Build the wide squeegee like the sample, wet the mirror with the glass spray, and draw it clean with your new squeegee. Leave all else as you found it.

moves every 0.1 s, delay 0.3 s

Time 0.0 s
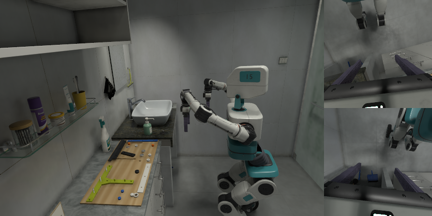C519 R597664675500600500476500403128e656625713 L540664594500600500476500403128e556609521

hold
R500498500 L500498500
R500494500e500494500 L500494500e500494500
R500488500e500488500 L500488500e500487500
R500483500e500482500 L500483500e500482500
R500479500e500479500 L500479500e500480500
R500474500e499476499 L500474500e501478501
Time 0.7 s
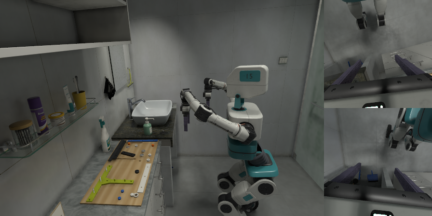C519 R597662675500600500476500403128e656624713 L540662594500600500476500403128e556608521

R500476500e499478499 L500476500e501479501
R500479500e500480500 L501479500e500480500
R500480500e500480500 L500480500e500480500
R500481500e500481500 L500481500e500480500
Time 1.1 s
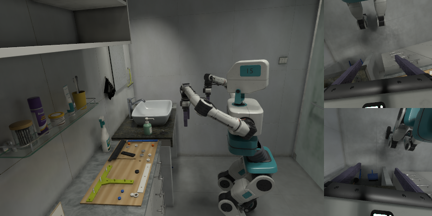C519 R597652675500600500476500403128e656615712 L540651594500600500476500403128e557600522

R500481500e500481500 L500481500e500481500
R500481500e500481500 L500481500e500481500
R500482500e500481500 L500482500e500481500
R500481500e500481500 L500481500e500481500
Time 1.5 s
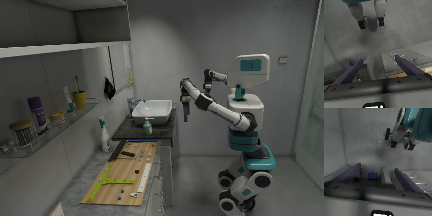C519 R597643675500600500476500403128e656606712 L540643594500600500476500403128e557591522

R500482500e500482500 L500482500e499481500
R500480500e500480500 L500480500e500480500
R500481500e500480500 L500481500e500480500
R500481500e500480500 L500481500e500480500
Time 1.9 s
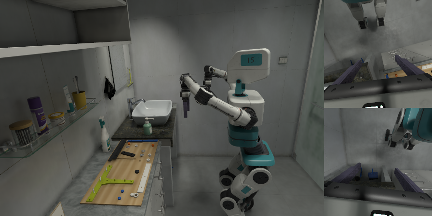C519 R597635675500600500476500403128e656597712 L540634594500600500476500403128e557583522

R500481500e500481500 L500481500e500480500
R500480500e500481500 L500480500e500481500
R500482500e500482500 L500482500e499482500
R500486500e501483501 L500486500e498483499
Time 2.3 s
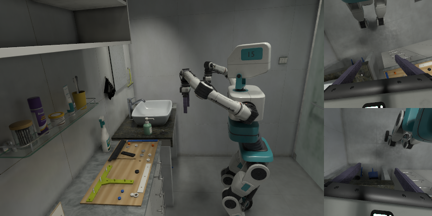C519 R597627675500600500476500403128e656589712 L540627594500600500476500403128e557574522

R500492500e501489501 L500492500e499487499
hold
hold
hold
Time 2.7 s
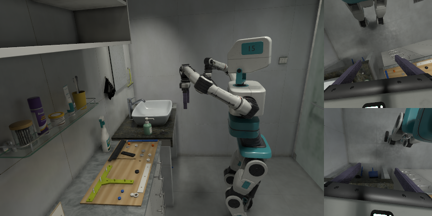C519 R597619675500600500476500403128e656581713 L540619594500600500476500403128e556566521

hold
L500499500
B500500501
B500500507
B500500515
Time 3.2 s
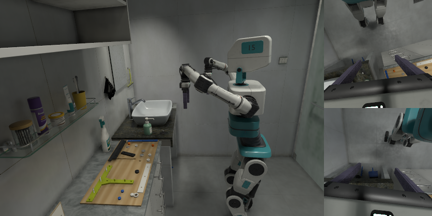C519 R597619675500600500476500403128e656580713 L540619594500600500476500403128e556564521

B500500525
R499500499 B500500534
L500500499 B500500542
B500500550
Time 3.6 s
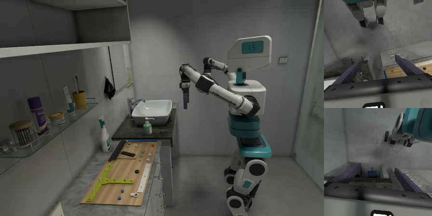C519 R594619673500600500479500402128e653580713 L540619590500600500479500402128e558564519

B500500557
B500500563
L500500499 B500500569
R500499499 B500500573
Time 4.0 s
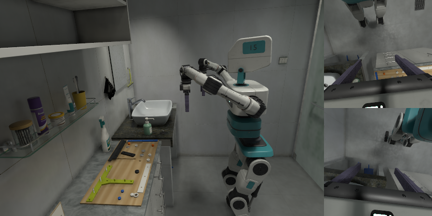C519 R582619665500600500493500400128e636580712 L539619575500600500493500400128e566564508

B500500576
B500500579
R500500500 B500500581
B500500581
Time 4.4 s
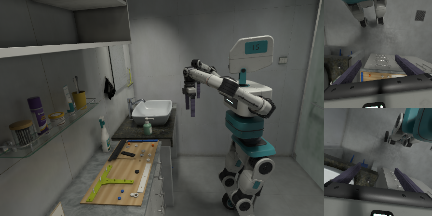C519 R565619648500600500514500401128e609579707 L542619552500600500514500401128e582564492

B500500580
B500500578
B500500576
B500500572
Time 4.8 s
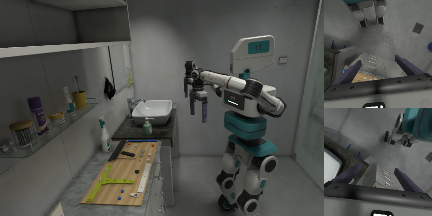C519 R550619626500600500538500407128e579579693 L552619526500600500538500408128e605564479

B500500567
B500500561
B500500554
B500500547
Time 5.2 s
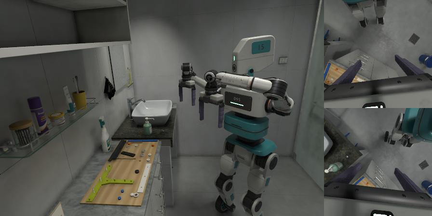C519 R542619602500600500558500418128e554579674 L566619506500600500558500418128e629564471

R500500501 B500500540
B500500531
L499500501 B500500522
B500500513
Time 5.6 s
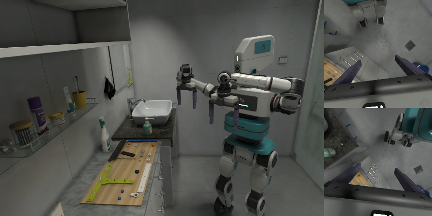C519 R539619585500600500570500428128e539579656 L579619493500600500570500429128e647564469

R499500501 B501500505
B506500503
L499500500 B516500506
B526500512
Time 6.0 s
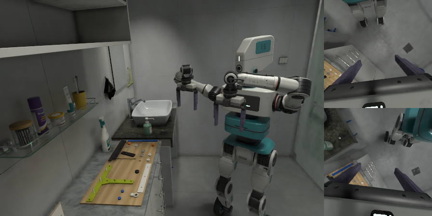C519 R539619578500600500574500433128e534579648 L583619489500600500574500433128e655564469

B535501516
B544501520
L501500499 B551501523
B557501526
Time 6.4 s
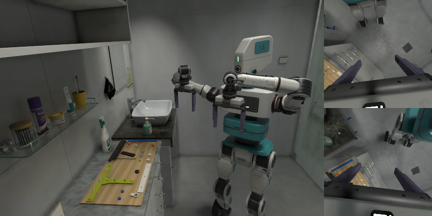C519 R535619572500600499575500434128e529580642 L581618484500600500575500434128e652564465

B562502528
B566502530
B567502531
B568502531
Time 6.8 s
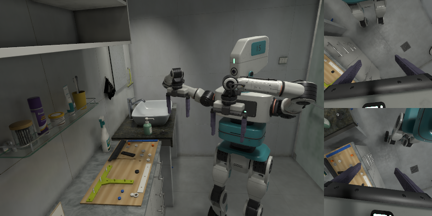C519 R520619544500600500580500440128e511580617 L573619460500600500580500441128e646564449

B567502531
B565502530
B561502528
B556501526
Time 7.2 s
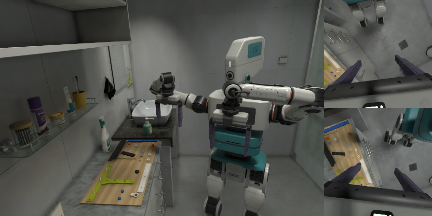C519 R506619513500600500585500447128e489580581 L566619434500600500585500447128e640564427

B549501523
B542501519
B533500515
L500499501 B524500511
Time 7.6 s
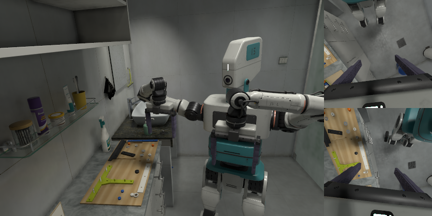C519 R495619480500600500589500455128e472580546 L561619406500600500589500455128e636564406

B515500507
hold
B503500495
B505500485
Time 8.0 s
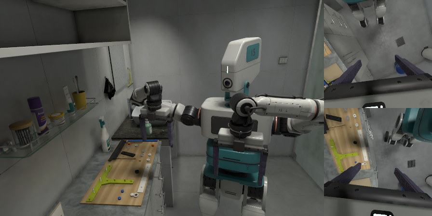C519 R489619460501600500591500459128e463580526 L559619389500600500591500460128e634564394

B510500475
R499501499 L498501499 B514500467
B518499458
R500500501 B521499450
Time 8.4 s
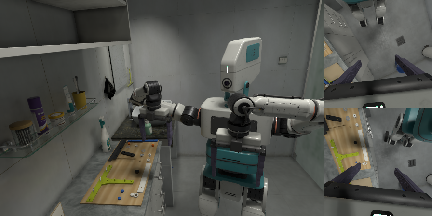C519 R488619462500600500590500457128e463580526 L556618389500600500590500457128e631564391

B523499442
L499501500 B526498436
R500500501 B528498431
B530498427
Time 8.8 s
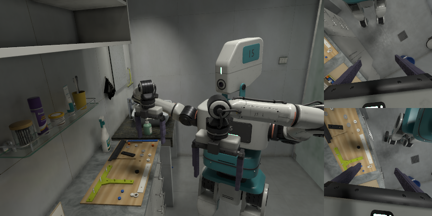C519 R481619469500600500583500445128e465580535 L538619388500600500584500445128e615564381

B531498423
B532498420
B532498419
B532497420
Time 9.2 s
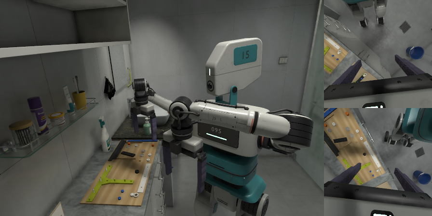C519 R472619483500600500570500428128e470580551 L510619392500600500570500429128e585565369

B532497421
B531498424
B529498427
B527498432
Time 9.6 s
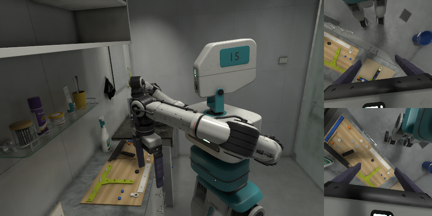C519 R466619501500600500550499414128e480580567 L481619403500600500551500414128e547565362

B525499438
B523499444
R500500499 B520499452
B516499460
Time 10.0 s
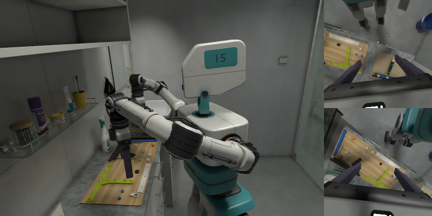C519 R464619518500600499530499405128e493580580 L457619419500600500531500405128e513564365

B512500469
L501499499 B509500478
R500499499 B505500487
hold
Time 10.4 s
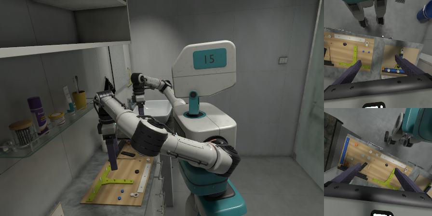C519 R465619529500600499517499401128e503580586 L444619431500600500517500401128e490564371

L501500500
hold
hold
hold
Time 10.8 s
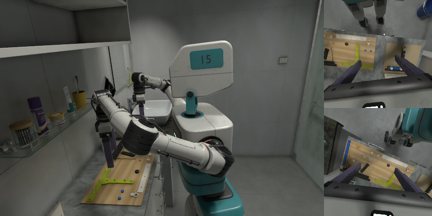C519 R465619531500600500513500401128e506580588 L442619434500600500514500401128e484564373

hold
hold
R500500502 L500500499501500500500
R501500507500501500500 L501499498502501501500
R501500516500502501500 L502497496505502503500
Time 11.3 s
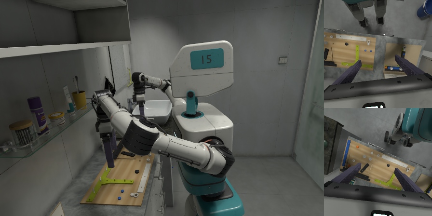C519 R465619531500600500514500401128e506580588 L442619434500600500514500401128e484564373

R502500524500503501500 L503495494509502505500
R503500524500503501500e514514508 L504494492513503507500
R501500516e513505505 L505493490514504508500
Re506500502 L504493491511504506500
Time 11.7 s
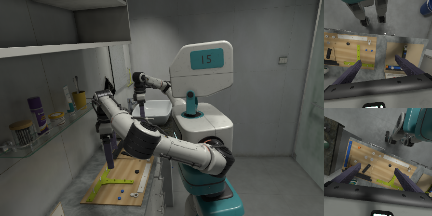C519 R466619536499600499512500401128e507583589 L443618433497600506512506401128e485565369

hold
R499501501
hold
hold
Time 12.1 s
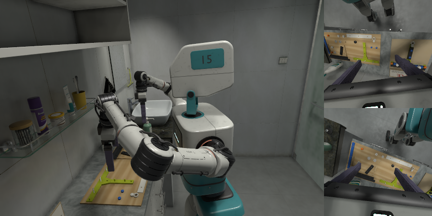C519 R466619541498600499510499400128e512587591 L444615429488596524506524403128e492569354

L501500499501500500500
L501498498502500501500
L503494495505501503500
L506489491509503505500
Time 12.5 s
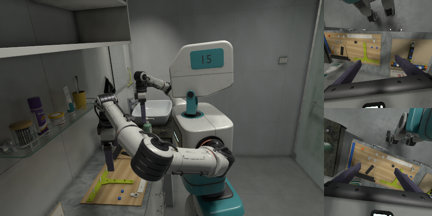C519 R466619542499600500509500400128e512587591 L444615430489597523505524403128e492570354

L511483485514504507500
L514477481518505509500
L516472478521506511500
L517470477522507512500
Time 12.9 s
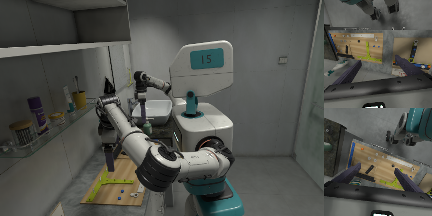C519 R466619542499600500509500400128e512587591 L446612427484593534501534406128e496572347

L517470477522507511500
L516471477521506511500
L514474480518505510500
L512479484515505507500
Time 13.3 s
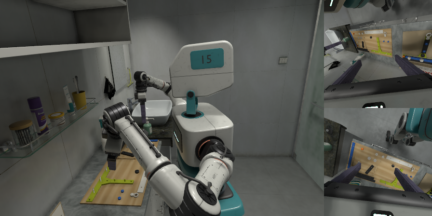C519 R466619542499600500509500400128e512587591 L453599417475574563485561422128e514585330

L508486490510504504500
L504493495505502502500
L502497498502501501500
hold
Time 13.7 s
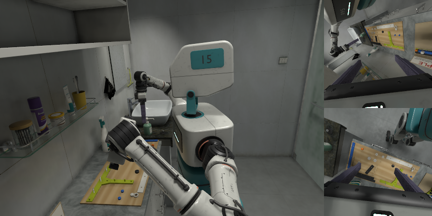C519 R466619542499600500509500400128e512587591 L458590409472553580472575440128e531595323

hold
hold
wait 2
R499501499
R498502498499500500500
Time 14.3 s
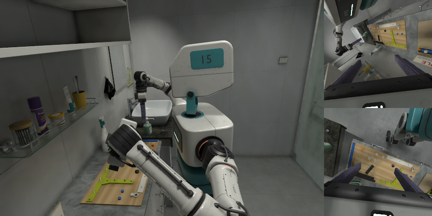C519 R466619542499600500509500400128e512587591 L459588408472548583469577445128e533597322

R497504498498499500500
R496505499498499500500e496509501
R495505499498499500500e495510501
R495506498497499500500e496510501
R494507498497499500500e497509501
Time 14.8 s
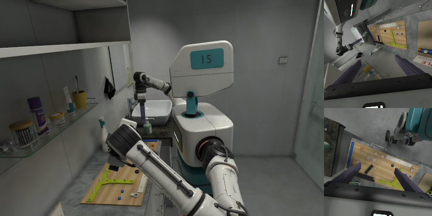C519 R465620541499600498510498401128e511587591 L459588408472548583469577445128e533597322

R494508499497500500500e499510502
R494508500497500500500e499511502
R494509500497500500500e499512502
R494510502497501501500e501513502
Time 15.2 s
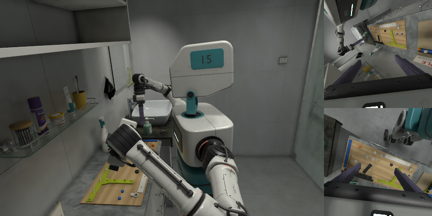C519 R463623540499600494511494401128e510591592 L460588408472548583469577445128e533597322

R494510504496501501500e504512502
R495510505497502500500e504512504
R495510507497503500500
R495510509498503501500
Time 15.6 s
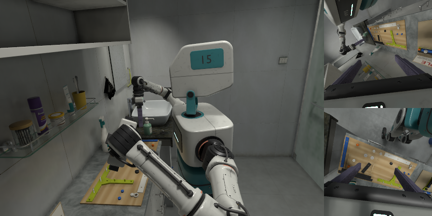C519 R460627541498599489511489401128e509596593 L459588408472548583469577445128e533597322

R495509511499503501500
R497509512499504501500
R497508514500505501500
R498507516501504501500
